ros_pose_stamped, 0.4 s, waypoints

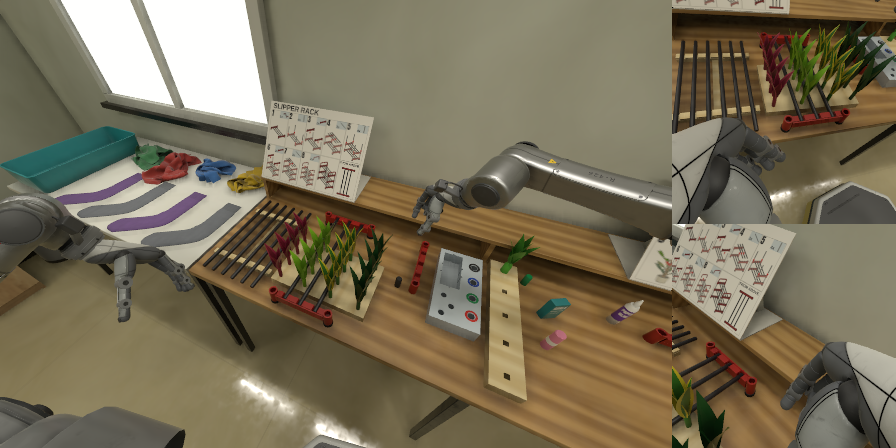R 665 -83 258, -9 32 -94, 99 15 -4, 33, tips 13 16 134, 16 83 136, 7 47 80, -11 43 71. L 319 428 254, -49 -50 -71, -87 19 46, 104, tips 9 10 133, 25 -112 135, 7 -113 135, -11 -113 131. Base. Camera 135 20 714, 71 16 -69, 22 -98 0
right_pose: {position: {x: 0.6647, y: -0.0831, z: 0.2578}, orientation: {x: -0.646, y: -0.744, z: -0.094, w: 0.142}}
right_gripper: {position: 0.0329}
right_thumb: {thumb_x: 0.0128, thumb_y: 0.0156, thumb_z: 0.1339}
right_index: {index_x: 0.0164, index_y: 0.0825, index_z: 0.1355}
right_middle: {middle_x: 0.0067, middle_y: 0.0468, middle_z: 0.0804}
right_ring: {ring_x: -0.0107, ring_y: 0.0434, ring_z: 0.0711}
left_pose: {position: {x: 0.3188, y: 0.4280, z: 0.2536}, orientation: {x: 0.638, y: -0.671, z: 0.014, w: 0.378}}
left_gripper: {position: 0.1037}
left_thumb: {thumb_x: 0.0088, thumb_y: 0.0099, thumb_z: 0.1331}
left_index: {index_x: 0.0249, index_y: -0.1125, index_z: 0.1348}
left_middle: {middle_x: 0.0065, middle_y: -0.1126, middle_z: 0.1353}
left_ring: {ring_x: -0.0113, ring_y: -0.1132, ring_z: 0.1313}
base: {forward: 0.0000, left: 0.0000, turn_left: 0.000}

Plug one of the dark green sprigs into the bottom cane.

right_pose: {position: {x: 0.6735, y: -0.0564, z: 0.1583}, orientation: {x: -0.602, y: -0.767, z: -0.130, w: 0.179}}
right_gripper: {position: 0.0180}
right_thumb: {thumb_x: 0.0143, thumb_y: 0.0234, thumb_z: 0.1339}
right_index: {index_x: 0.0166, index_y: 0.0729, index_z: 0.1356}
right_middle: {middle_x: 0.0067, middle_y: 0.0468, middle_z: 0.0803}
right_ring: {ring_x: -0.0110, ring_y: 0.0437, ring_z: 0.0705}
left_pose: {position: {x: 0.3187, y: 0.4280, z: 0.2536}, orientation: {x: 0.638, y: -0.671, z: 0.013, w: 0.377}}
base: {forward: -0.0001, left: -0.0001, turn_left: 0.000}
